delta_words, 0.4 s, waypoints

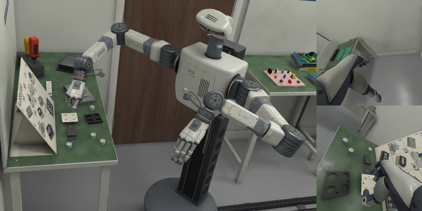R -248 1062 1574, 0 100 1, -16 1 -99, 35, tips 15 13 110, 15 81 112, 6 43 74, -10 40 66, -21 40 59. L 225 884 1109, 0 100 0, 63 0 77, 96, tips 15 12 123, 21 -106 124, 4 -106 125, -13 -107 122, -28 -104 102. Base. Camera 1130, 8 53 84, 99 -14 0

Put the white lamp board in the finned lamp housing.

R left 22 near 5 cw 32 open 1t500500500i500500500m500500500r500500500l500500499 L right 0 B500500500
